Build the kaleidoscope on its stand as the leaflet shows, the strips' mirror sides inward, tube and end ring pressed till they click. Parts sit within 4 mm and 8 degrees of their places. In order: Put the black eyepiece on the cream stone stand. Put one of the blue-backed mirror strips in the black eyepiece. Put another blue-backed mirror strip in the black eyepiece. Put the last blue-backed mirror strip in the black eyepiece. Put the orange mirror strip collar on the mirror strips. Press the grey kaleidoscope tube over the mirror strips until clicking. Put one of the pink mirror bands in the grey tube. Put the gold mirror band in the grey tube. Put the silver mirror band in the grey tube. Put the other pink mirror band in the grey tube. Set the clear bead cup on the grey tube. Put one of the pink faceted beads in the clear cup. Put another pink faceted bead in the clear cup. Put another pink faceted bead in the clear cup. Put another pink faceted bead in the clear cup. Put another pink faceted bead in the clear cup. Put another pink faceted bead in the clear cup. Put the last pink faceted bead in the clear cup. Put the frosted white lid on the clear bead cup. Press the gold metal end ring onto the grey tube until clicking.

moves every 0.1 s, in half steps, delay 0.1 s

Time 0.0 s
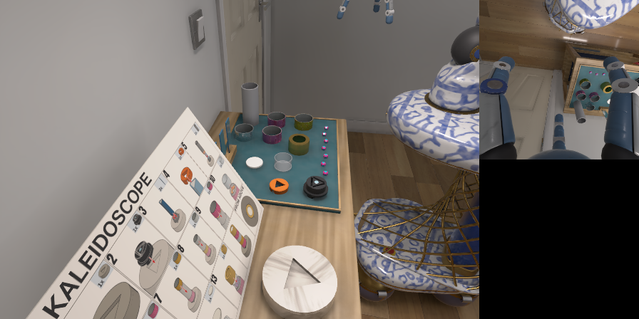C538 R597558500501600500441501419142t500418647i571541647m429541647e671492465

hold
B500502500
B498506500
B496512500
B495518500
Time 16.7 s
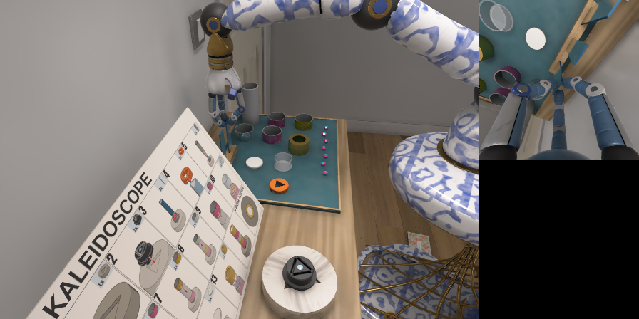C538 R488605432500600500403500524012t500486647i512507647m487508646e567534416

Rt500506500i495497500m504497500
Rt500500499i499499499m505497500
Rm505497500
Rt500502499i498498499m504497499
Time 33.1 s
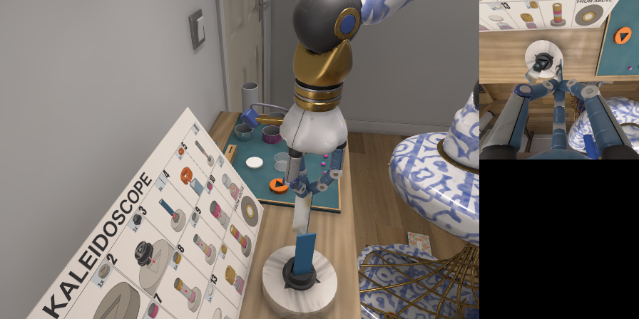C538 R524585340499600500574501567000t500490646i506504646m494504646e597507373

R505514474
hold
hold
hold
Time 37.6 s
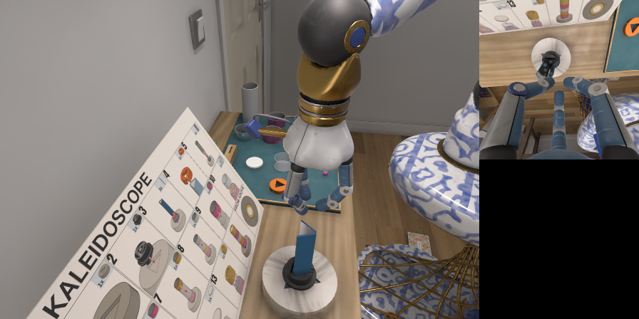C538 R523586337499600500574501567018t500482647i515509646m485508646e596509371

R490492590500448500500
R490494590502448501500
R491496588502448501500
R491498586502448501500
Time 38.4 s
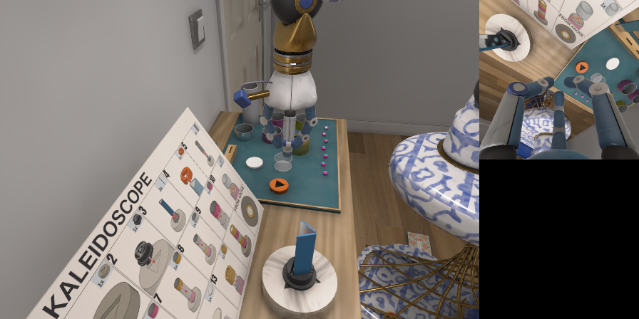C538 R519584373499600500508500600020t500482647i515509646m485509646e598503387

R484498577502448501500
R480498576502448501500
R474498574502448501500
R467500571503448499500
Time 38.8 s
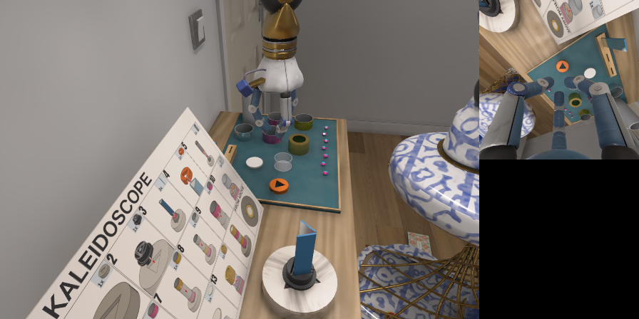C538 R516584389499600499471500596020t500482647i515509646m485509646e596503394

R456500565502448501500
R448500558500448500500
R436498543500448500500
R425500527502448501500
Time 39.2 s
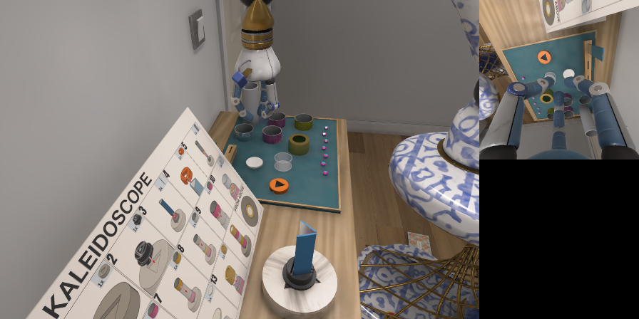C538 R506584402500600499438500578020t500482647i515509646m485509646e588508399

R417504513502448501500
R416512504502448501500
R420532499499448502500
R429548496499450502500
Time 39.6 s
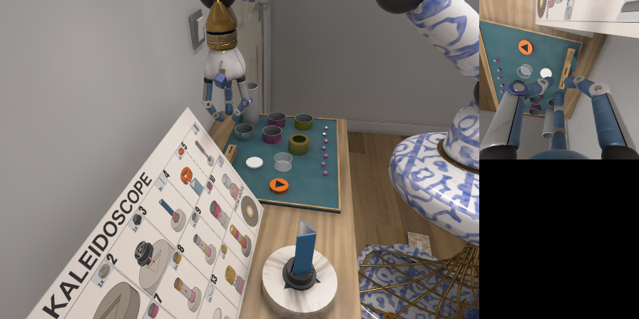C538 R489585405501600500413501549020t500482647i515509646m485509646e572524403

R454554499501460503500
R477550498502472501500
R492528497500484500500
hold
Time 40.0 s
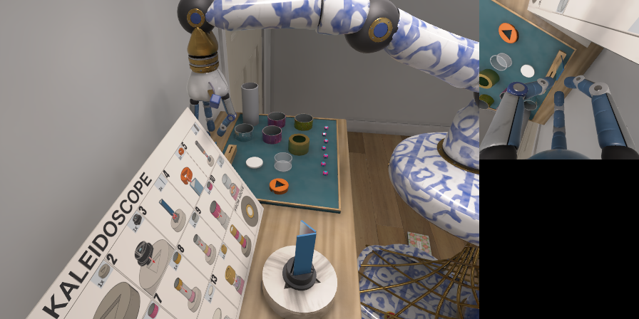C538 R481596405501600500403501525020t500482647i515509646m485509646e562541403

hold
hold
hold
hold
hold
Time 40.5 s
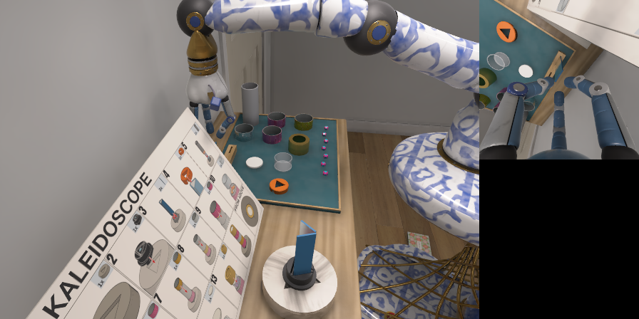C538 R481596405501600500403501524020t500482647i515509646m485509646e561542402

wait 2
R499514496
R498528493
R499532496
R501526498
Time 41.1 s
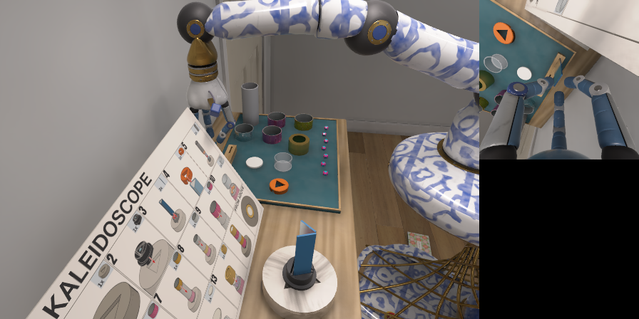C538 R480600404501600500403501524020t500482647i515509646m485509646e561542402

R500522500
R500520500
hold
hold
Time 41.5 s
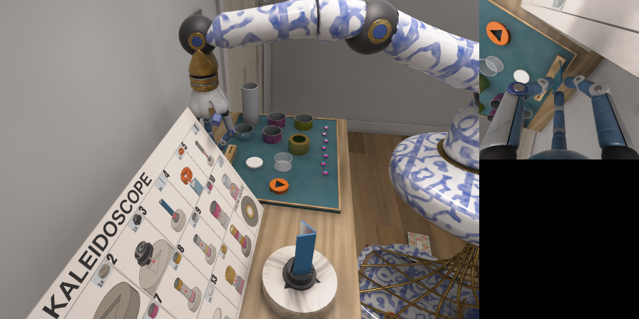C538 R480605403501600500403501524020t500482647i515509646m485509646e561541402

hold
R500500500
Rt500503500i498499500m501499500
Rt500505500i496498500m503498500
Rt500505500
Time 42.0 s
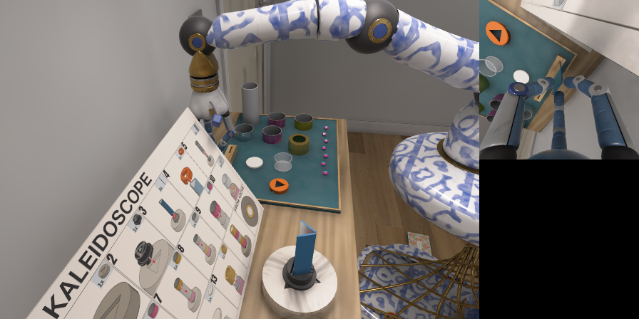C538 R480605404501600500403501524018t500484647i515509646m485509646e562541402

Rt500505500i496498500m503498500
Rt500505500i496498500m504498500
Rt500505500i496497500
Rt500501500i496497500m504498500
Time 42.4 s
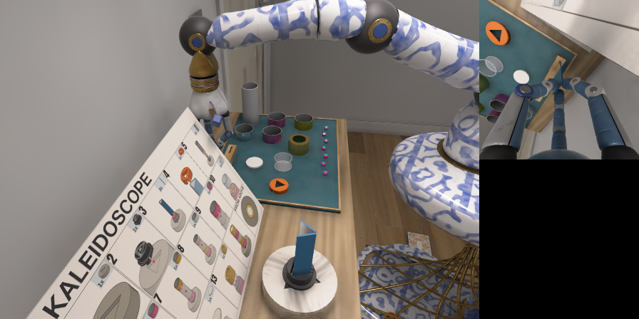C538 R480605404501600500403501524008t500489647i510507647m489507646e562541402

Ri500499500m504497500
Rt500500499i501500499m504497500
Rm505497499
Rt500505498i495497498m503497498
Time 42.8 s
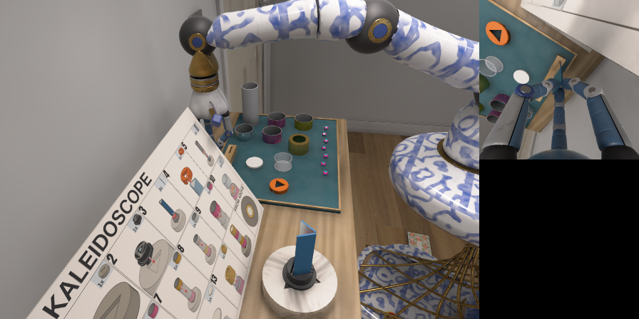C538 R480605404501600500403501524006t500489647i510506647m492505647e562541402

Rt500510496i489493495m509494494
Rt500514493i484490491m513491490
Rt500514492i485490490m515490489
Rt500514492
Ri487490491m514490490
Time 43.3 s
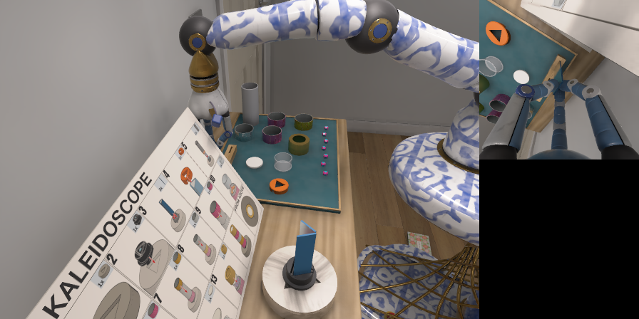C538 R480605403501600500403501524000t500491646i506505646m494505646e562541402

Rt500513493
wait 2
R500482500
R502466501m513489490
R510458501
R521458505
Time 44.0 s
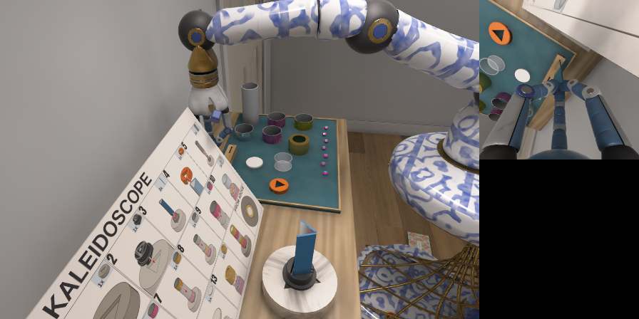C538 R480601404500600500403501524000t500491646i506505646m494505646e562541402

R552464516500502500500
R583470525
R603478526500504500500
R608484519i488489491m513488490
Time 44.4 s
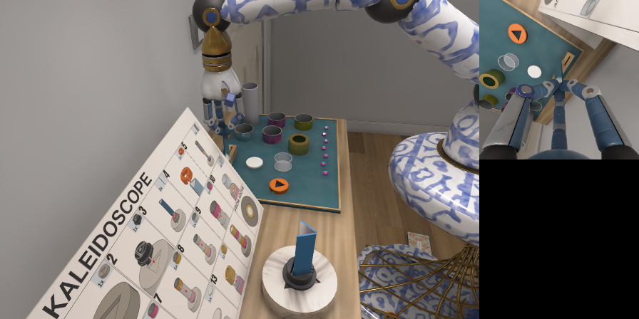C538 R490594406500600500403500525000t500491646i506505646m494504646e572525405

R602486493501506498500
R590482460
R566482426499504497500
R542486403499504496500
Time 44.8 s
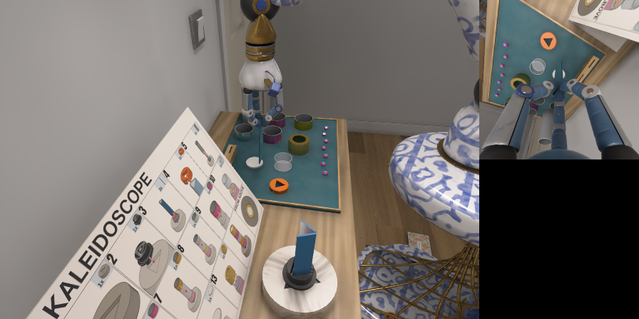C538 R511591405499600500404499528000t500491647i506504646m494504646e591507404

R521488391499506496500
R510488387499506497500
R503488389
R498490389498504499500
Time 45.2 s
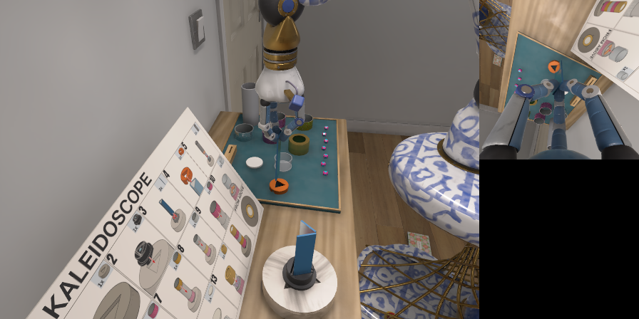C538 R517588383500600500405500532000t500491647i506504646m494504646e595504397

R495490388498504499500t499514493i489489491m512488490
R495490388500504500500
R497490389500504500500
R497492389498504499500
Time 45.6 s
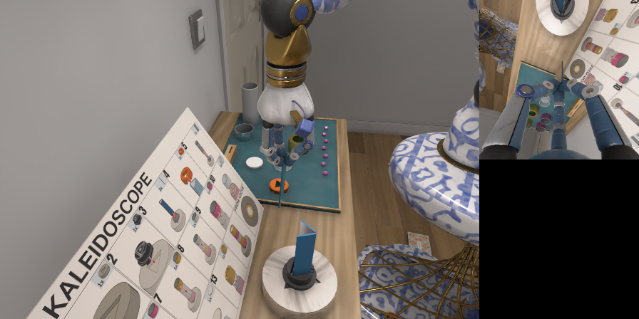C538 R517586360501600500406501534000t500490647i506504645m494504646e591507388

R498498391498504499500
R497504399
R497514423499502502500
R499520449
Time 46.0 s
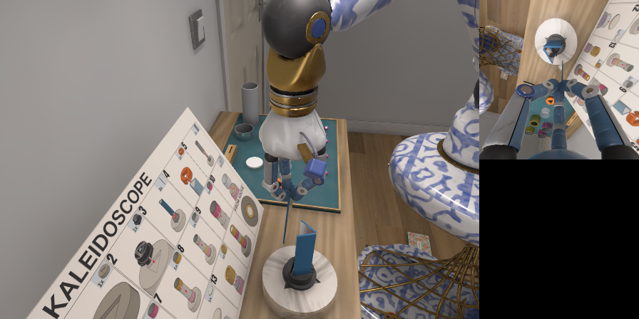C538 R516585337502600500407502537000t500490647i506504645m494504646e585514377

R500514477
R500504494498500499500
Rt499515492i490489492m511488491
hold
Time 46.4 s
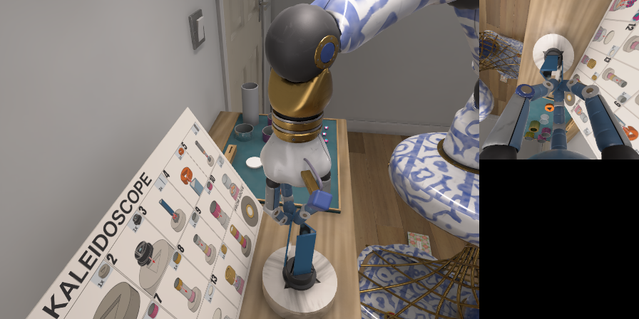C538 R516588331501600500407501538000t500490647i506504645m494504646e584517374

R500500500
hold
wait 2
R506504500497500497500
R513510500494500494500
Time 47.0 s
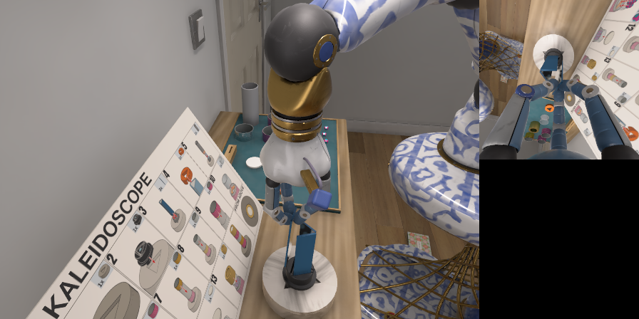C538 R516588331501600499407501537000t500490647i506504645m494503646e584517374

R510514501
R504514501497500497500t499515491i491489492
R500516500
R500516500
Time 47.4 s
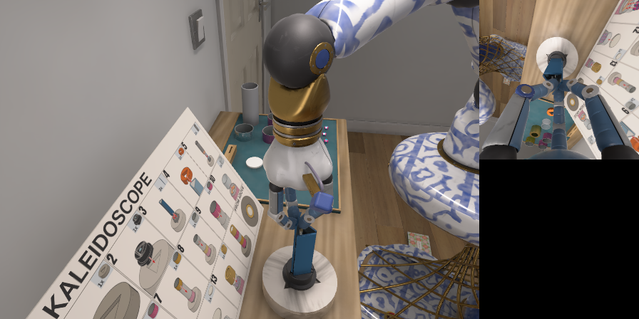C538 R517591330505600496407506537000t500490647i506504645m494503646e583517375

R500510500
hold
Rt499515492i492489493m510488491
hold
R500500500
R500506500t499515492
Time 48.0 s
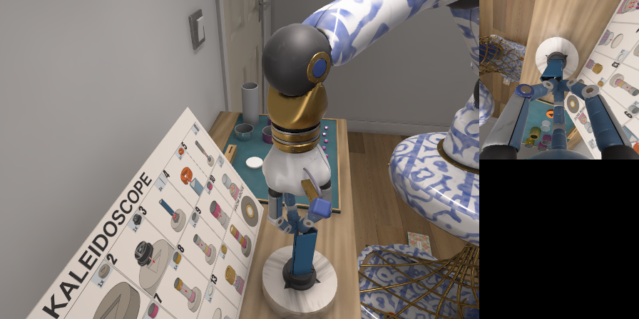C538 R517593330505600496407506537000t500490647i506504645m494503646e583517375

R500512500t499515492m510488492
R502514501t499516492
R502510501t499516492
R499506502t499516492i493489494
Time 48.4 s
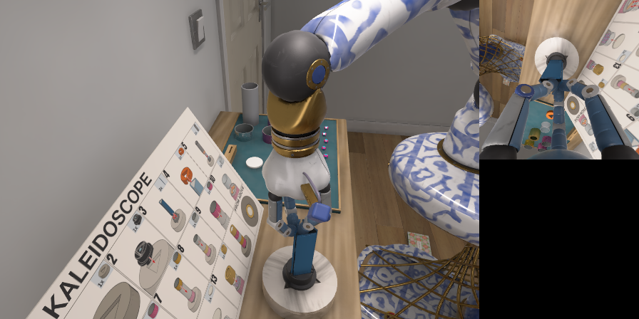C538 R517595330505600496407506537000t500490647i506503645m494503646e582517375

Rt499516491
Rt499516491
Rt499516491
Rt499512494i494493495m508492494
R500502500t500504498i498497498m503497498
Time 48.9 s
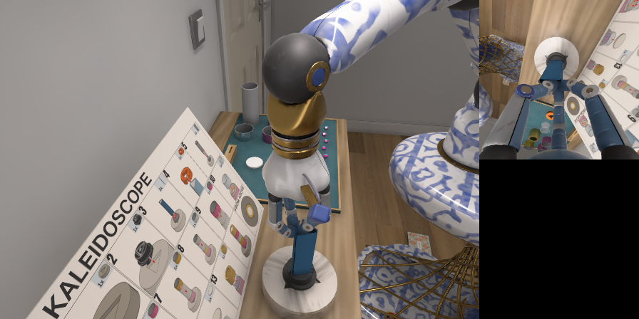C538 R517595331505600496407506537000t500490647i507504645m494503646e582517375

R500500500t500499500i501500500m499500500
Rt500499500i501500500m499500500
Rt500499500i502501500m498501500
Rt500498500i502501500m498501500
R500498500t500496499i504502500m496502500
R500486500t500496499
